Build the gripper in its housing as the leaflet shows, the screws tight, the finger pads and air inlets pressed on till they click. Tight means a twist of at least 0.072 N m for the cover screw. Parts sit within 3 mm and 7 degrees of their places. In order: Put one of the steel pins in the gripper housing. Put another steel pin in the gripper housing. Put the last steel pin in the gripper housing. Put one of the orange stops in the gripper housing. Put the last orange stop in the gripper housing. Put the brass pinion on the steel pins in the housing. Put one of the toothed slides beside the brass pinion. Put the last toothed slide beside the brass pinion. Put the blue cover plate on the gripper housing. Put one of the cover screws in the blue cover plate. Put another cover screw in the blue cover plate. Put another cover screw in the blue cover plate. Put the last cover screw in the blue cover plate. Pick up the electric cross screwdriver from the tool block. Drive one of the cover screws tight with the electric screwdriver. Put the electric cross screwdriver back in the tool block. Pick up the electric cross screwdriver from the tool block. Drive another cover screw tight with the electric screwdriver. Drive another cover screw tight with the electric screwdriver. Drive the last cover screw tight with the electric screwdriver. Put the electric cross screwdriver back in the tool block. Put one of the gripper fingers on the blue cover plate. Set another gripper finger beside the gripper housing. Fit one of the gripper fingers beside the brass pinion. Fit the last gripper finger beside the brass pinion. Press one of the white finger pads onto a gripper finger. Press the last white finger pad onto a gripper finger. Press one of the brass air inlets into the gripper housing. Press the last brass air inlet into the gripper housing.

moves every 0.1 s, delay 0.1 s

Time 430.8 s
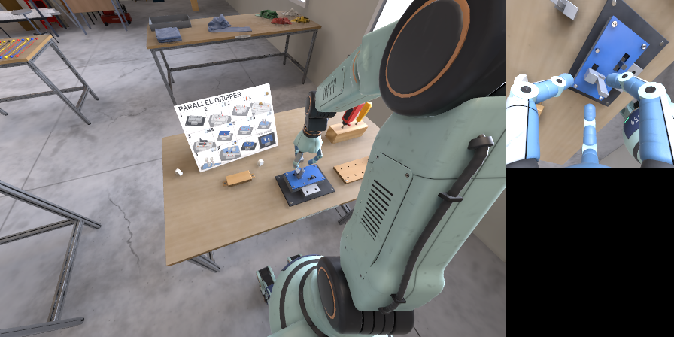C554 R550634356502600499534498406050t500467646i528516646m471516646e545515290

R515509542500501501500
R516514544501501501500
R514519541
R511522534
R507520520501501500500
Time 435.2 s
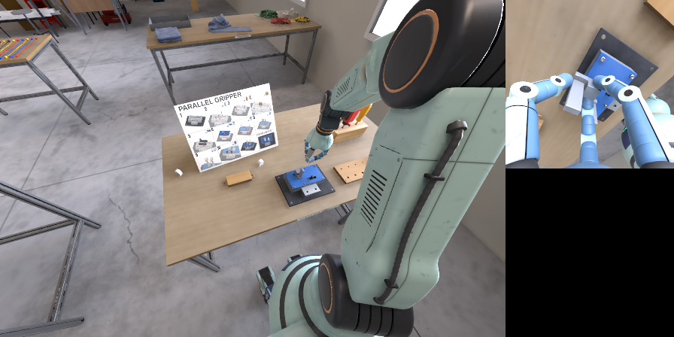C554 R562636359500600501532501405027t500466647i516504650m485505650e549517294

R503496475
R502503488
R501504497
hold
hold
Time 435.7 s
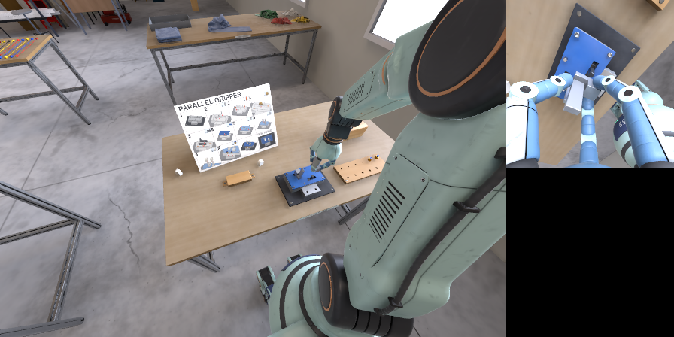C554 R563634347500600500531500405027t500466647i516504650m485505650e548513285

hold
R500506499500501501500
R500513498500502502500
R500516498
R500517499500501501500
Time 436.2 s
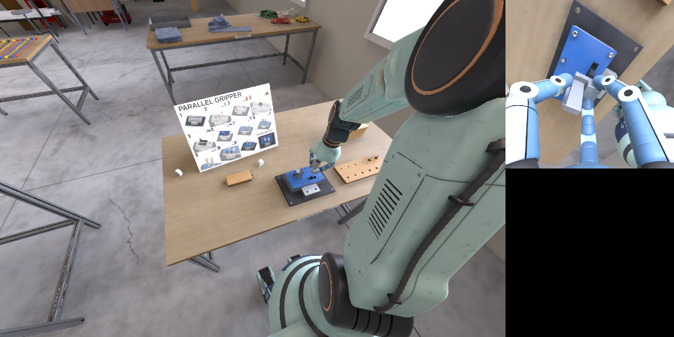C554 R563638347499600500530500404027t500466647i516504650m485505650e549514287

R500515499
R500514499
R500512500
R500510500
R500509500
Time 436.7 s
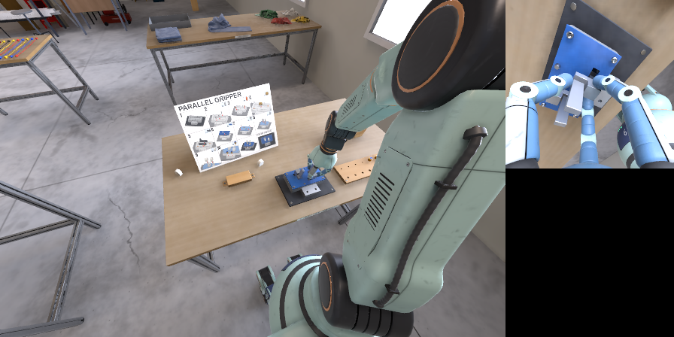C554 R563646347498600500529500404027t500466647i516504650m485505650e550516292

R500508500
R500505500
hold
hold
Ri487497495m513497495
R500499500i495499499m505499499
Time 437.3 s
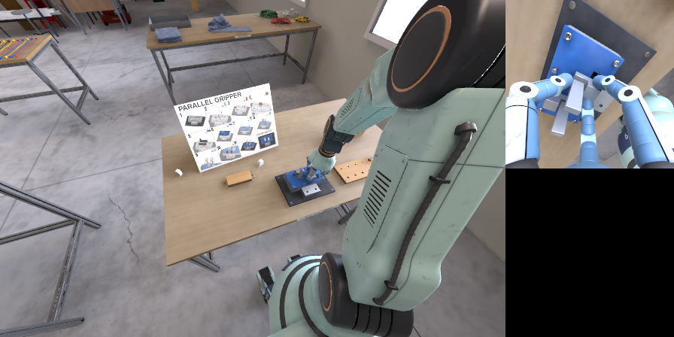C554 R563649347498600500529500404027t500466647i516504650m485505650e551518295

R500494500t500499500i501501500m499501500
R500487500t500497500i502502500m497502500
R500481500t500494500i504503499m496503499
R500477499t500489500i517513496m483512496
R500475500t500493500i514512496m485512496
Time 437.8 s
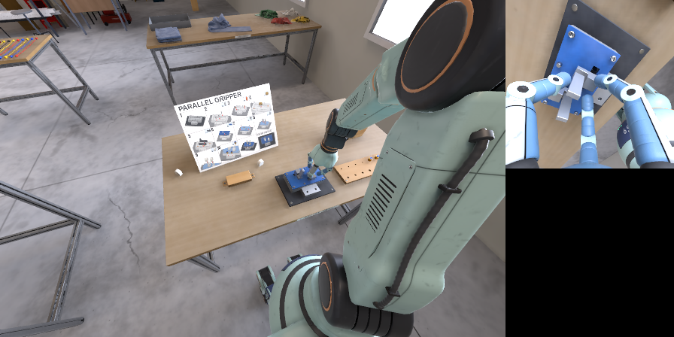C554 R563641346498600500529501404040t500460647i521507649m480508649e550514289

R499476501499499500500t500499500i509509497m490509497
R496481502499496500500t500505500i502504499m497504499
R491487504500491500500t500508500i499501500m501501500
R482493508500481500500t500508500m501500500
R474497512500473500500t500506500i499500500
